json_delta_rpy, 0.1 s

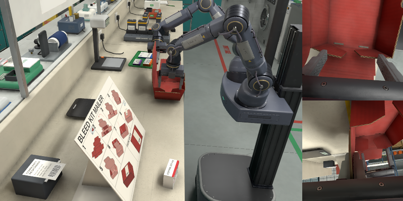R 566 -77 130, -2 80 -60, -100 1 5, 3. L 476 131 87, 6 -17 -98, -100 -3 -5, 97. Base. Camera 471 1431 744, 7 -86 -50, -100 -9 3

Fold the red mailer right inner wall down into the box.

{"right": {"grip": 0.04}, "left": {"position": {"x": 1.7, "y": -0.2, "z": -2.3}, "rotation": {"roll": -0.1, "pitch": 1.4, "yaw": -0.1}}}
